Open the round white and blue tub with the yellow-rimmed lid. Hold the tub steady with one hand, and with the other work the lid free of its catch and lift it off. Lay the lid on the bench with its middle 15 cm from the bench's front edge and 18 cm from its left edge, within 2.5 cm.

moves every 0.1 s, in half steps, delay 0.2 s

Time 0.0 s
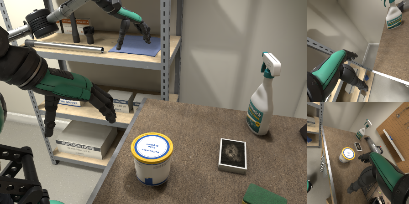C533 R458580358500600500586500550096t515488623i521606624m504606625r487607622l472604602e406594300 L478586480500600499414500450096t515512623i521394624m504394625r487393622l472396602e390575506

hold
Lt500501499i500498499
Lt500508497i500491496m500495498r500498499
Lt499515492i500484491m500490494r500492495l499495497
Lt501520487i500478485m500481487r500483489l499489492
Lt502518486m500481486r500481487l498482484
Lt499510491i500489489r500487490l499486487
Lt499504495m500493494r500493494
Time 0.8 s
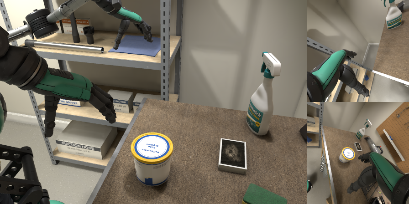C533 R458580358500600500586500550096t515488623i521606624m504606625r487607622l472604602e406594300 L478586480500600499414500450096t515526617i521381618m504384620r487386617l471391599e390575506

Lr500495496l499496495
Ll499497496
Rt500499499i500502499 Lr500498498
Rt500492497i500509496m500505498r500503499
Rt499484492i500518490m500514492r500509495l499505497
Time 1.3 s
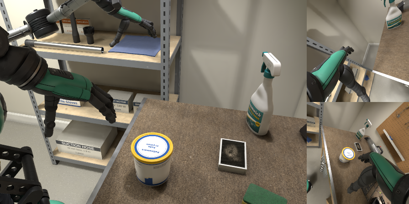C533 R458580358500600500586500550096t515488623i521606624m504606625r487607622l472604602e406594300 L478586480500600499414500450096t515536607i521370607m504370608r487369605l470377586e390575506

Rt500480487i500521486m500517489r500516490l499511492
Rt500483487i500517487m500516488r500517488l498518484
Rt498491491i500510490m500509492l499514487
Rt497496495i500505494m500508493r500507494
Rr500506495l499504495
